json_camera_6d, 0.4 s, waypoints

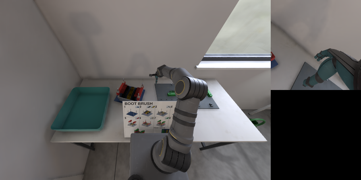R 195 -100 839, 1 63 77, 16 -76 62, 70, tips 12 -3 104, 20 80 106, 6 80 105. Base. Head 0 50. Camera 749, 0 -64 -77
{"arm": {"position": [0.195, -0.100, 0.839], "rotation": [-0.987, -0.119, 0.108, 0.161, -0.764, 0.624], "gripper": 0.070, "thumb": [0.012, -0.003, 0.104], "index": [0.020, 0.080, 0.106], "middle": [0.006, 0.080, 0.105]}, "base": [0.000, 0.000, 0.000], "head": [0.000, 0.871]}

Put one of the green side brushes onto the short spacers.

{"arm": {"position": [0.317, -0.043, 0.868], "rotation": [-0.999, -0.038, 0.032, 0.050, -0.768, 0.638], "gripper": 0.070, "thumb": [0.012, -0.002, 0.104], "index": [0.020, 0.081, 0.106], "middle": [0.006, 0.081, 0.105]}, "base": [0.000, 0.000, 0.000], "head": [-0.001, 0.871]}
